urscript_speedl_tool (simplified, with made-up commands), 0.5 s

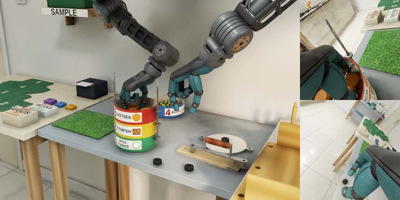R 88 293 788, 0 100 0, -85 0 52, 16, tips 15 25 124, 15 69 126, 6 43 74, -10 41 66. L -61 402 1104, -5 99 13, 97 2 25, 30, tips 15 -16 124, 15 -78 126, 6 -43 74, -10 -40 66. Base. Camera 1294, 0 33 95, 100 0 0

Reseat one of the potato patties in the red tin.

right: speedl(in_tool([0.000, 0.000, 0.000, 0.00, 0.00, 0.00]), a=5)
right: rq_move(212)
right: set_thumb([0.000, 0.000, 0.000])
right: set_index([0.000, 0.000, 0.000])
right: set_middle([0.000, 0.000, 0.000])
right: set_ring([0.000, 0.000, 0.000])
left: speedl(in_tool([-0.001, 0.001, 0.008, 0.00, 0.00, 0.05]), a=5)
left: rq_move(175)
left: set_thumb([0.000, 0.000, 0.000])
left: set_index([0.000, 0.000, 0.000])
left: set_middle([0.000, 0.000, 0.000])
left: set_ring([0.000, 0.000, 0.000])
set_base([0.000, 0.000, 0.000])
